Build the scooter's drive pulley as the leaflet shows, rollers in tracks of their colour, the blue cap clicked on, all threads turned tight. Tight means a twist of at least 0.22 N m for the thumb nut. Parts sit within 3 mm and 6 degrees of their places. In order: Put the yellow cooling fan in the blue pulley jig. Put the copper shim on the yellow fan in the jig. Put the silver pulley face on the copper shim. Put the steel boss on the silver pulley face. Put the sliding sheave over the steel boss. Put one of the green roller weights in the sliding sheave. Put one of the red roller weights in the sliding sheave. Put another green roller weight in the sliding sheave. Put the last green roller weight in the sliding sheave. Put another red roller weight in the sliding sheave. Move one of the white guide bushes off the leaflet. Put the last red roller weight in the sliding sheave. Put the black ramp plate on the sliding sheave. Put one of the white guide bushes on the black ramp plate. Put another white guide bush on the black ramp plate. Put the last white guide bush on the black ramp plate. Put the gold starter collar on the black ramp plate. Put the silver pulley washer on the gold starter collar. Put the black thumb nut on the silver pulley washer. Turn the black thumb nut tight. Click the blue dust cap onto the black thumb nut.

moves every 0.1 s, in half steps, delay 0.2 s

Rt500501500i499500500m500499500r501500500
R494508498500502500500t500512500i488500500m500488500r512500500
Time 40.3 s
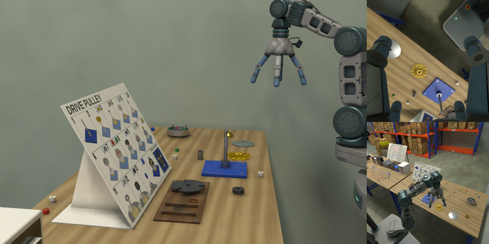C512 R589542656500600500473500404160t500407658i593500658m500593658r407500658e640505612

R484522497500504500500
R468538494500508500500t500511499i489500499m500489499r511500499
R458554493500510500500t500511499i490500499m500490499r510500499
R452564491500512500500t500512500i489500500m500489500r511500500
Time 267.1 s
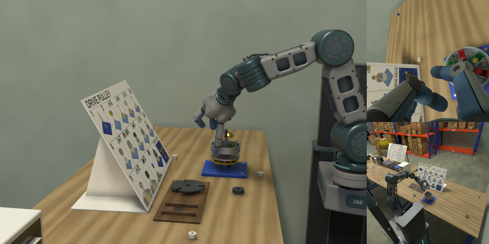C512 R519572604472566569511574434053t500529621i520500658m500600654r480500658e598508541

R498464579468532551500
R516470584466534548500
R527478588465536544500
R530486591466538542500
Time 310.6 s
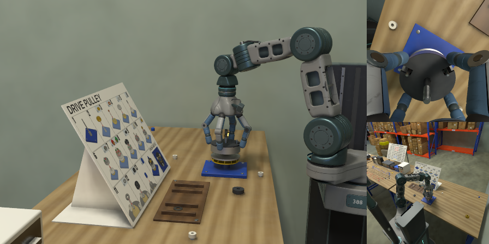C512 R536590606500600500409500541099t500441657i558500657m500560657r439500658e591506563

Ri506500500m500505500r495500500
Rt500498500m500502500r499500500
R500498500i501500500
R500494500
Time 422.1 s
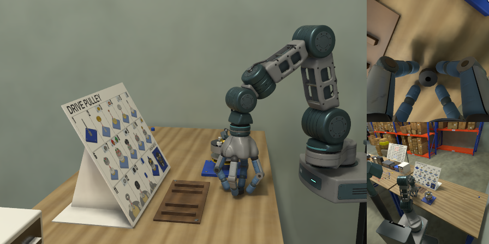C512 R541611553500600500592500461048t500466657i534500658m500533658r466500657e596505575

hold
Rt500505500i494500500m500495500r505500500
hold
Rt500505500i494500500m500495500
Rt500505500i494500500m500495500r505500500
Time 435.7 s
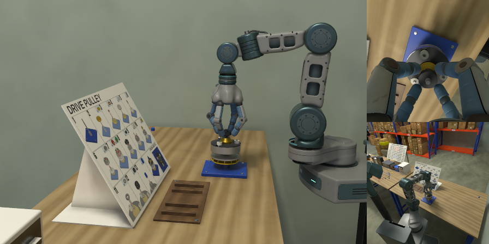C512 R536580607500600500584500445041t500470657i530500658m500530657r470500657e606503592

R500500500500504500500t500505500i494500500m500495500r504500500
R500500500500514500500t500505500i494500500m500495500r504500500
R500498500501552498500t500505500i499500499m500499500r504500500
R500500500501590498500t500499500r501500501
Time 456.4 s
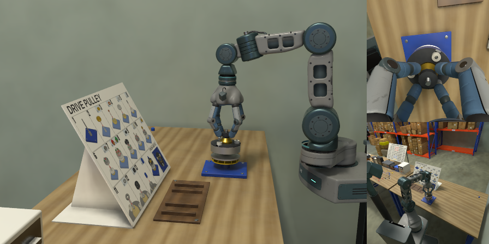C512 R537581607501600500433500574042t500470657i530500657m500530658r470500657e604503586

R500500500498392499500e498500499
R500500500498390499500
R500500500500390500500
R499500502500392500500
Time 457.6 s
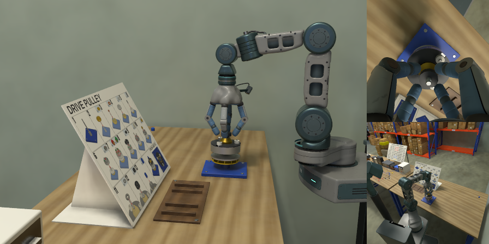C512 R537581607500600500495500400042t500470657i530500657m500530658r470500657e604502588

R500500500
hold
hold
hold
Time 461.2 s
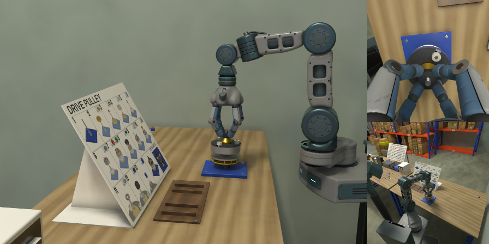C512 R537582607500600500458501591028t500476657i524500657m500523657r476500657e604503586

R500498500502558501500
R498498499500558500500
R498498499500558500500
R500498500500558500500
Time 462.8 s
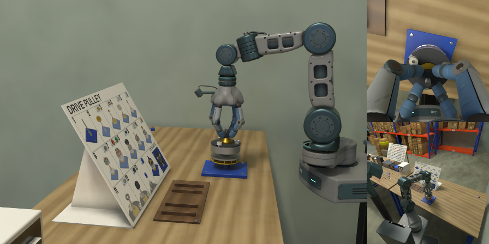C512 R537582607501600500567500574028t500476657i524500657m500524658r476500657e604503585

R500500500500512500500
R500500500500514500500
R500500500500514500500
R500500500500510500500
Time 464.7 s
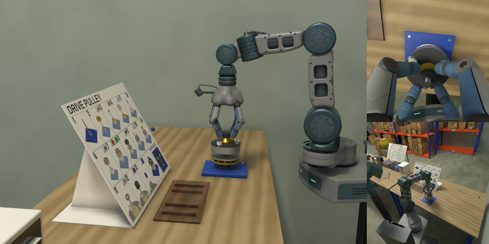C512 R537580607500600500575500567043t500469657i530500657m500531658r469500658e604503585

R500448500
R499480502
hold
R500500500
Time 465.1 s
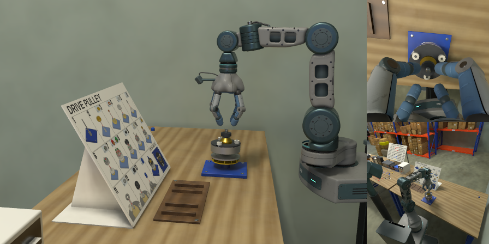C512 R537571607500600500575500567042t500469657i530500657m500530658r469500658e605503585

hold
Rt500503501i498500500m500502499r502500500
Rm500506502
Rt500509497m500506502
Rt500509496i498500500m500506501r502500500
Rt500509496i498500500m500506501r502500500
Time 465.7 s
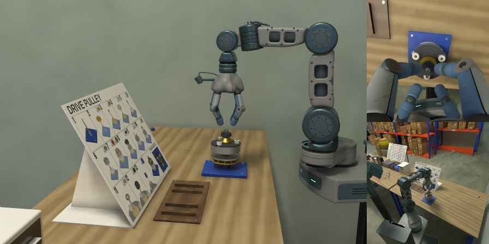C512 R537571607500600500575500567042t500474658i529500657m500534659r471500658e605503585

Rt500509496i498500500m500506501r502500500
Rt500508496i498500500m500506501r502500500
Rt500508495i498500500m500506501r502500500
Rt500508495i498500500m500506501r502500500
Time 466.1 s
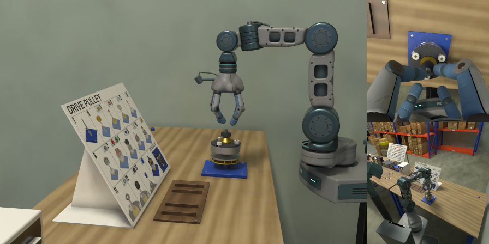C512 R537571607500600500575500567036t500486652i526500657m500541660r473500658e605503585

Rt500508495i498500500m500506501r502500500
Rt500507495i498500500m500506500r503500500
Rt500506496i498500500m500506500
Rt500506497i498500500m500506500r503500500
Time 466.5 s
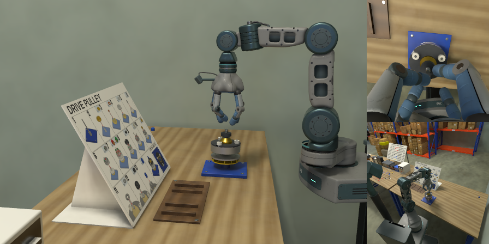C512 R537571607500600500575500567033t500495646i524500657m500548661r475500658e605503585

R499498504t500505498m500506500
R492486519502498507500t500505497m500506500r501500500
R483474541506494514500t500505497m500506500
R469472572511490518500t500505497m500506500
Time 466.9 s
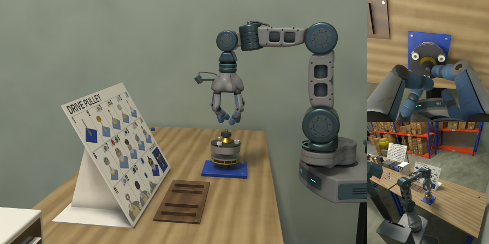C512 R536570608499600500574501567034t500502642i522500657m500555661r478500658e605502585

R457480598513488519500t500505497m500506500
R449492612514486517500t500505497m500506500
R449500618515484513500t500505497m500506500
R447506617516480509500t500505497m500506500
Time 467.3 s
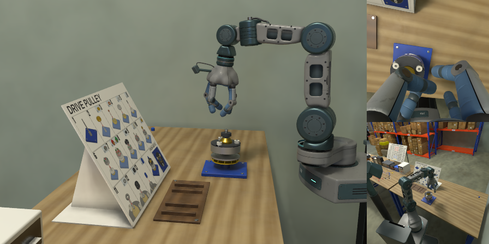C512 R528565627486599508568504573034t500509638i522500657m500562661r478500658e601502589

R447512617517478505500t500505496m500506499
R447514616518478503500t500505496m500506499
R447516616518476503500t500505496m500506499
R445518615520474502500t500505496m500506499
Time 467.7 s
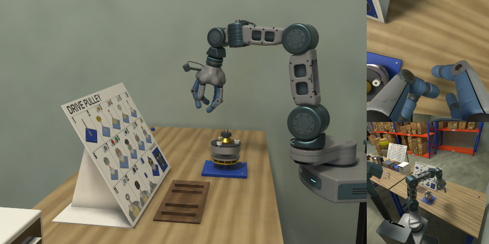C512 R517567652480597516556498583035t500515634i522500657m500569660r478500658e589504600

R445522615521474500500t500504496m500506499
R444524612521472500500t500504496m500506499
R444524612521472500500t500504496m500506499e442532564
R444526612523470499500t500504496m500505499
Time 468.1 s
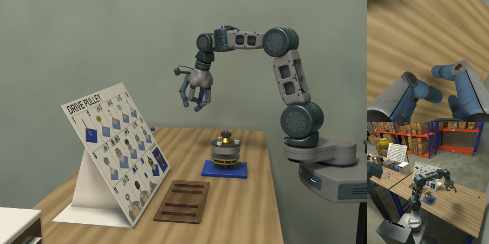C512 R506571676477594525539486591036t500520629i522500657m500575659r478500658e577508614

R445528611524470497500t500504496m500505499
R444532612525470495500t500504496
R444534612525470495500t500504496m500503500
R443536610526468496500m500502500
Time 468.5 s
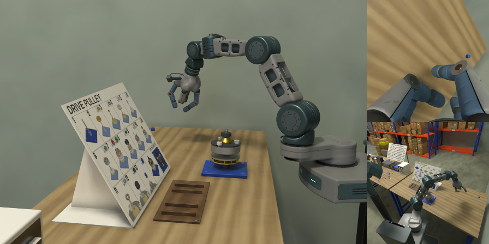C512 R495577700473590534518470594036t500526624i522500657m500581658r478500658e565515629

R443538608529468494500m500502500
R443542608530468492500m500503500
R442544606530468492500
R442548606531468493500m500503499
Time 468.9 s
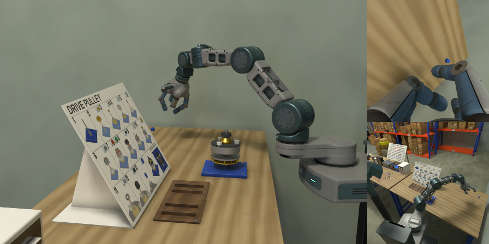C512 R483584723470584544495452588037t500528621i522500657m500584658r478500658e555526645

R441552603532468491500m500503499
R440558599534468492500
R442562591534468492500
R455554570529474494500m500501500
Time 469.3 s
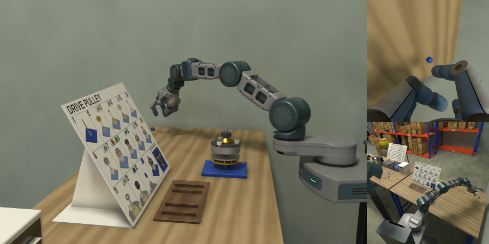C512 R471595746464576554473436572040t500528621i522500657m500587658r478500658e547542661

R466540548521482498500m500501500
R478520523513490500500m500501500
Rm500501500
Rm500501500
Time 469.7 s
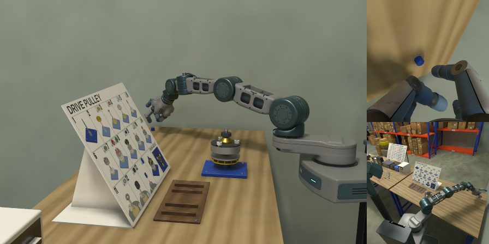C512 R465603757460569560461428557041t500528621i522500657m500589657r478500658e544555670

Rm500502500
R500502500
R500508500m500504499
R499520497m500504499
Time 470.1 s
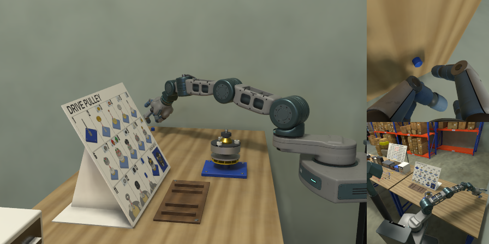C512 R464603757459569560461427556043t500528621i522500657m500591657r478500658e544555670

R497532497m500504499
R499536497m500504499
R499530497m500504499
R501522498m500504499
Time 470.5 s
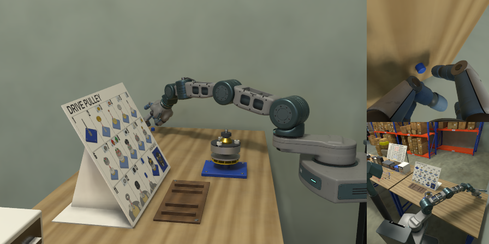C512 R464609757459569560461427557048t500528621i522500657m500595656r478500658e544557670

R499516497499500502500m500503499
Rm500502499
hold
hold
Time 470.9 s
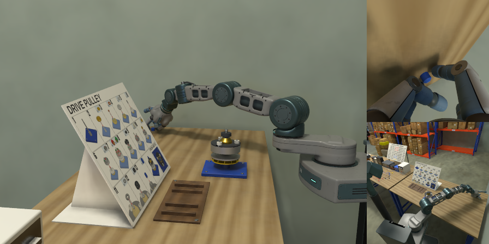C512 R464612756458568560462427557052t500528621i522500657m500600655r478500658e544558670

Ri496500501r498500500
Ri496500500r504500500
Ri496500500
Ri496500500
Ri496500500
Ri496500500
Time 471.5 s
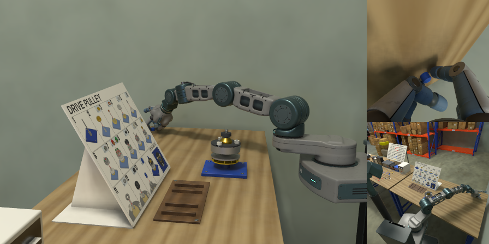C512 R464612756459568560462427557053t500528621i518500658m500600654r481500658e544558670

Ri495500500
hold
Ri495500499
Ri494500498
hold
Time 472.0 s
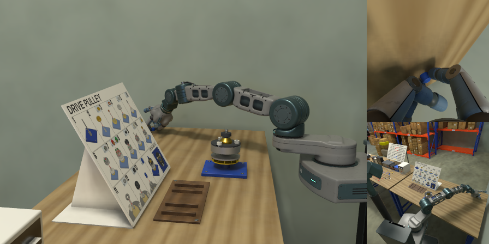C512 R464612756458568560462427557053t500528621i514500659m500600654r480500658e544558670

Rr503500499
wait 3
R502498501
R502494501
R500490500
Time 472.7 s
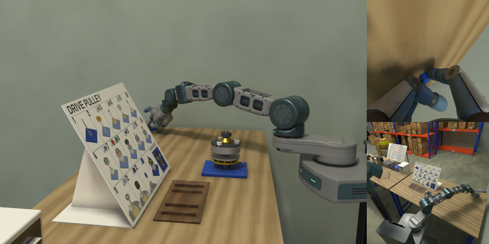C512 R464612756459568560462427557053t500528621i513500659m500600654r480500658e544558670

R498486499
R498472499
R500452500e501490496
R500452500e501490498
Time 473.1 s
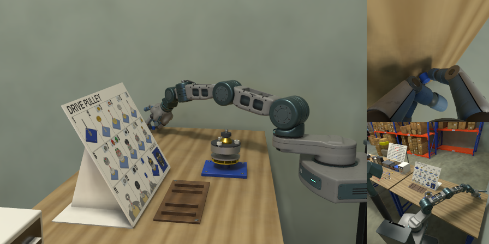C512 R464609756459568560462427557053t500528621i513500658m500600654r480500659e544556670

hold
hold
R502502501
hold
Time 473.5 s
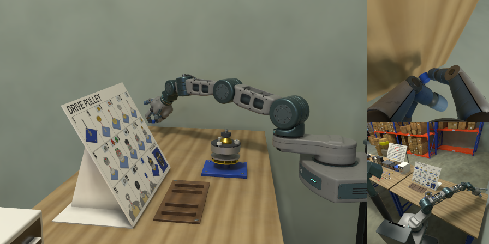C512 R464603757459568560462427557053t500528621i513500658m500600654r480500659e544555669

hold
R507494492
R519488479
R541478454
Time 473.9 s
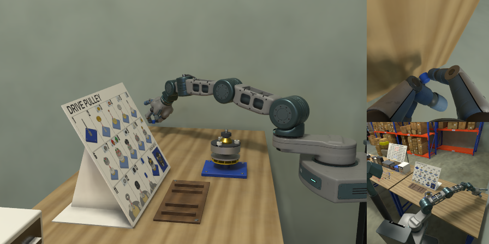C512 R465603756459568560462427557053t500528621i513500658m500600654r479500659e545554668

R564478436
R579482426
R586492424
R588504425
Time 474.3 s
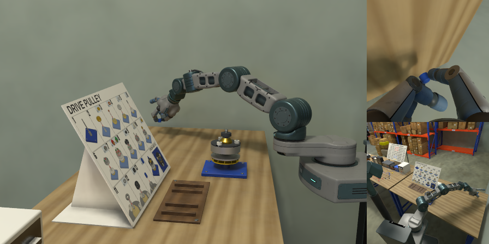C512 R476598744458568560462426556053t500528621i513500658m500600654r480500659e552538654

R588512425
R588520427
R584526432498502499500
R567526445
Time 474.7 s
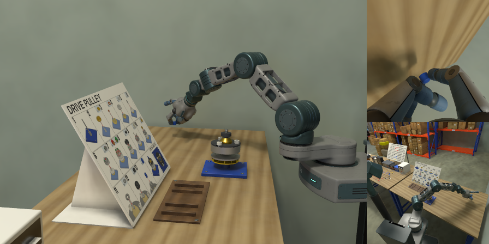C512 R495600728458568560462426556053t500528621i513500658m500600654r479500659e563525639

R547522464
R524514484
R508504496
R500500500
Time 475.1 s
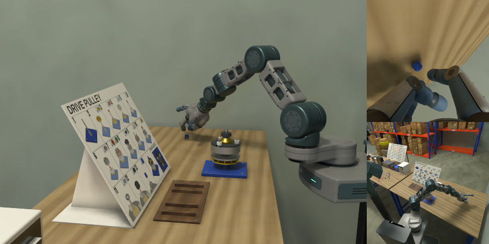C512 R505605720458568560463427557053t500528621i510500657m500600654r482500658e570521633

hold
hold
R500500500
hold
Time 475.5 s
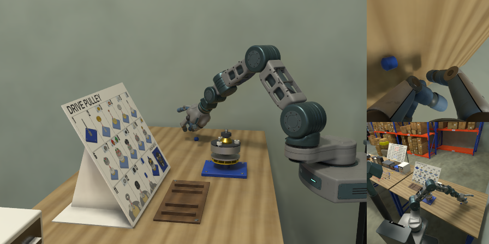C512 R505605720458568560463427557053t500528621i509500657m500600654r483500657e569521633

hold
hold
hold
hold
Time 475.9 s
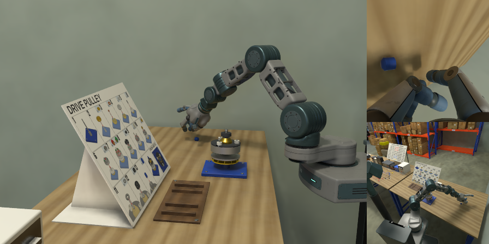C512 R505605720458568560463427557053t500528621i509500657m500600654r483500657e569521633

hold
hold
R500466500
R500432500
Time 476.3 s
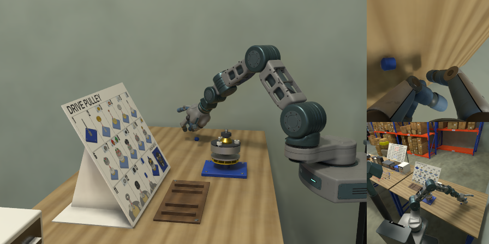C512 R505605720458568560463427557053t500528621i509500657m500600654r483500657e569521633

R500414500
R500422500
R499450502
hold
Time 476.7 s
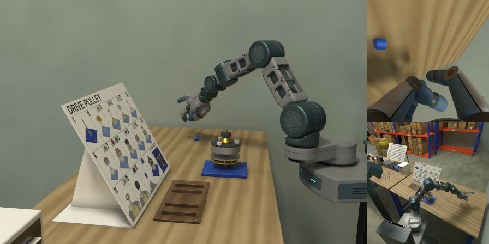C512 R505590720458568560463427557053t500528621i509500657m500600654r483500657e573516628

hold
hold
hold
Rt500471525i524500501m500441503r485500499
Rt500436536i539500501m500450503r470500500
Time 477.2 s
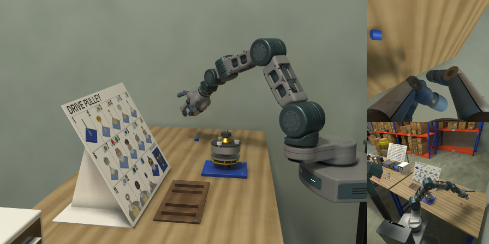C512 R505587720458568560463427557053t500528621i509500657m500600654r483500657e573515628

Rt500417530i543500501m500473499r464500501
Rt500435514i542500500m500513497r460500501
Rt500446502i541500500m500526499r458500500
Rt500463499i536500499m500529500r463500499
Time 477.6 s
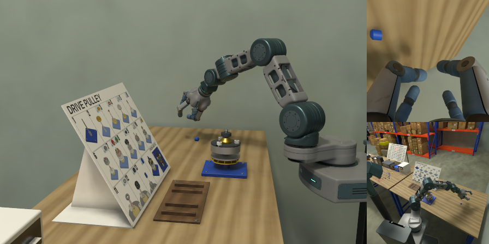C512 R505587720458568560463427557081t500457658i548500659m500557658r453500658e573515628

Rt500477499r476500499
Rr489500499
Rt500494499i508500499m500507499r493500499
Rt500498499i503500499m500502499r498500499
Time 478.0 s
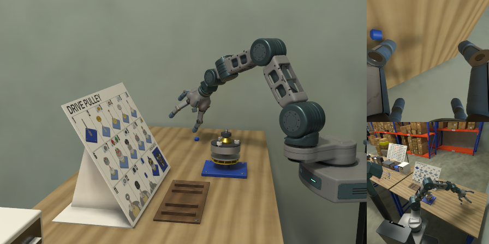C512 R505587720458568560463427557158t500411658i587500659m500588658r412500658e573515628

Rt500505501i494500502m500496501r504500501
Rt500519506i489500504m500489504r511500504
Rt500519505i489500503m500489503r511500503
Rt500519504i489500503m500489503r511500503
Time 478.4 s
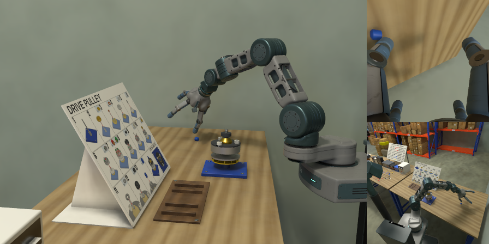C512 R505587720458568560463427557152t500416660i586500660m500587659r413500659e573515628

Rt500514502i489500503m500489503r511500503
Rt500512500i489500502m500489502r511500502
Rt500508500i489500502m500489502r511500502
Rt500507499i489500502m500489502r511500502
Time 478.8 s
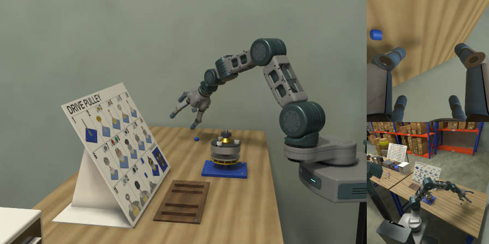C512 R505587720458568560463427557117t500437664i573500663m500574663r426500663e573515628

Rt500507498i489500501m500489501r511500501
Ri489500501m500489501r511500501
Rt500506498i489500500m500489500r511500500
Rt500507498i489500500m500489500r511500500
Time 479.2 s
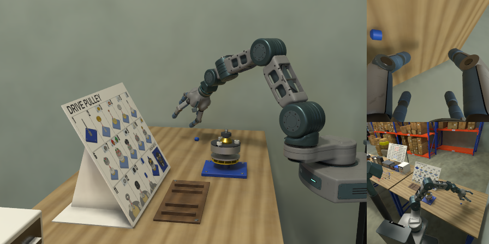C512 R505587720458568560463427557095t500446662i560500665m500561664r439500664e573515628

Rt500507498i489500500m500489500r511500500
Rt500507497i489500499m500489499r511500499
Rt500506497i489500499m500489499r511500499
Ri489500499m500489499r511500499
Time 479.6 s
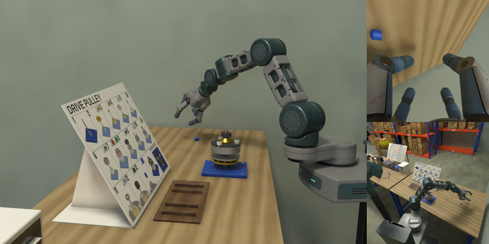C512 R505587720458568560463427557074t500455660i547500665m500548664r452500664e573515628

Ri489500498m500489498r511500498
Ri489500498m500489498r511500498
Ri491500498m500489498r511500498
Ri493500498m500489497r509500497
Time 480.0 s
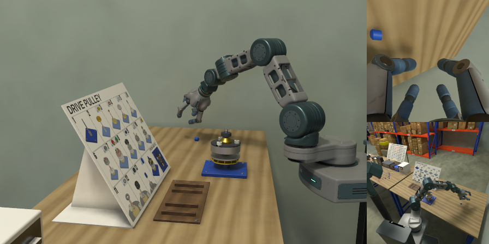C512 R505587720458568560463427557057t500459657i534500663m500535662r465500662e573515628

Ri495500498m500489497r507500498
Ri496500498m500490496r504500498
Ri497500498m500490496r504500498
Ri497500498m500490496
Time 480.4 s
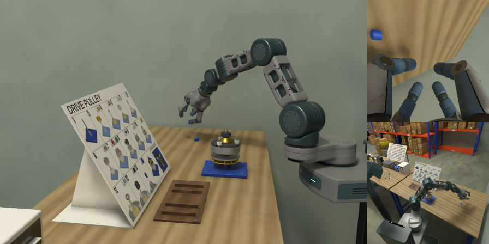C512 R505587720458568560463427557044t500459657i527500661m500522659r474500660e573515628

Ri497500498m500490495r503500498
Ri497500498m500490495
Rm500491495
Rm500491494
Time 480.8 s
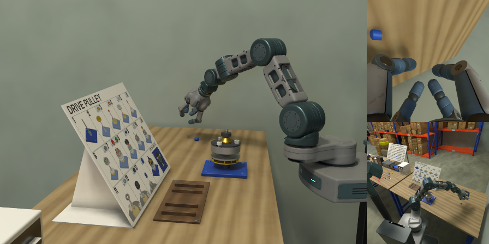C512 R505587720458568560463427557032t500459657i523500658m500510654r477500658e573515628

Rm500491494
Rm500491494
Rm500491494
Rm500492493
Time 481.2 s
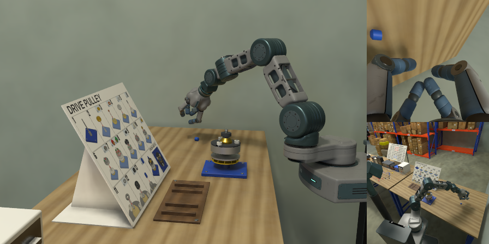C512 R505587720458568560463427557022t500459657i522500657m500500647r478500658e573515628

Rm500492493
Rm500492493
Rm500493493
Rm500493493
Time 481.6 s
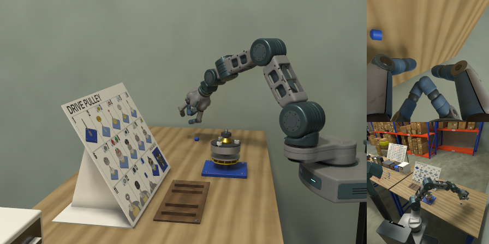C512 R505587720458568560463427557012t500459657i522500657m500490639r478500658e573515628

Rm500493492
Rm500493492
Rm500494492
Rm500496494
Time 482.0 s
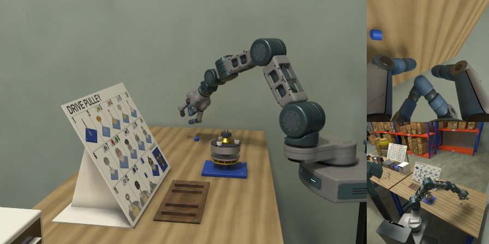C512 R505587720458568560463427557004t500459657i522500657m500482630r478500658e573515628

Rm500497495
Rm500498496
Rm500499496
Rm500499496
Rm500499496
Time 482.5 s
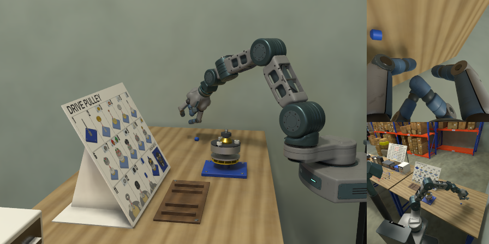C512 R505587720458568560463427557000t500459657i522500657m500476620r478500658e573515628

Rm500499496
hold
Rm500500497
Rm500500497
Rm500500497
Rm500500496
Rm500500496
Rm500500496
Rt500504500m500501498
Rt500505502m500500496
Rt500505502m500500496
Rt500514497m500499496
